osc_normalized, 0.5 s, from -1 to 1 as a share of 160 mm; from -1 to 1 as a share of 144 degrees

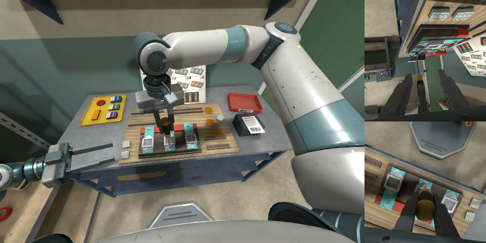R 415 21 212, 0 -2 -100, -23 97 -2, 29. L 374 238 155, 33 -91 -26, 94 34 0, 54. Base. Camera 131 -7 574, 65 -7 -75, -11 -99 0

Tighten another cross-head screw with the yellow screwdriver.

[0.015, -0.004, -0.001, -0.001, 0.003, -0.410, 0.68, 0.000, 0.000, 0.000, 0.000, 0.000, 0.000, 0.15, 0.000, 0.000, 0.000]
